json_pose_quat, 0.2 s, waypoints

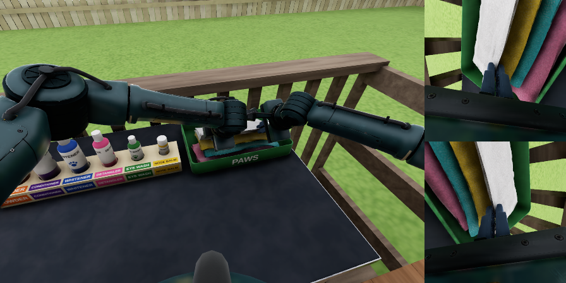R 632 -158 75, 63 16 -76, 74 19 65, 4. L 596 -7 76, 62 17 -77, -74 -19 -64, 4. Base. Head 0 42. Camera 113 0 486, 74 0 -67, 0 -100 0
{"right": {"position": [0.632, -0.158, 0.075], "rotation": [0.213, 0.575, 0.742, 0.270], "gripper": 0.004}, "left": {"position": [0.596, -0.007, 0.076], "rotation": [0.271, -0.743, 0.576, -0.206], "gripper": 0.004}, "base": [0.000, 0.000, 0.000], "head": [-0.001, 0.731]}

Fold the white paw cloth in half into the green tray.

{"right": {"position": [0.629, -0.159, 0.074], "rotation": [0.213, 0.577, 0.744, 0.262]}, "left": {"position": [0.593, -0.008, 0.075], "rotation": [0.272, -0.743, 0.576, -0.206]}, "head": [-0.004, 0.733]}
